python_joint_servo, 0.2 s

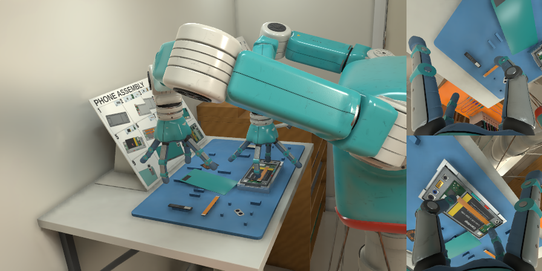R joints 111 28 -90 111 104 -70 13, 328 2 52, 0 0 -100, 2 100 0, 83, tips 0 -48 123, 97 0 108, 0 49 123, -95 0 110. L joints 116 58 -104 98 -63 75 -37, 481 207 126, -1 0 -100, -2 -100 0, 94, tips 0 54 126, 94 0 110, 0 -53 126, -96 0 109. Torso joints 341. Base. Camera 83 892 480, 40 -85 -33, -91 -39 -9
right.servo_j([1.944, 0.493, -1.575, 1.942, 1.810, -1.221, 0.224])
right.gripper.move(0.083)
right.move_thumb(0.000, -0.048, 0.123)
right.move_index(0.097, 0.000, 0.108)
right.move_middle(0.000, 0.049, 0.123)
right.move_ring(-0.095, 0.000, 0.110)
left.servo_j([2.030, 1.020, -1.816, 1.707, -1.102, 1.311, -0.651])
left.gripper.move(0.094)
left.move_thumb(0.000, 0.054, 0.126)
left.move_index(0.094, 0.000, 0.110)
left.move_middle(0.000, -0.053, 0.126)
left.move_ring(-0.096, 0.000, 0.109)
torso.move(0.341)
base.move(0.000, 0.000, 0.000)

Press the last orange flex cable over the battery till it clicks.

right.move_index(0.096, 0.000, 0.109)
right.move_middle(0.000, 0.049, 0.124)
right.move_ring(-0.097, 0.000, 0.108)
left.gripper.move(0.126)
left.move_thumb(0.000, 0.073, 0.123)
left.move_index(0.096, 0.000, 0.108)
left.move_middle(0.000, -0.072, 0.123)
left.move_ring(-0.095, 0.000, 0.109)
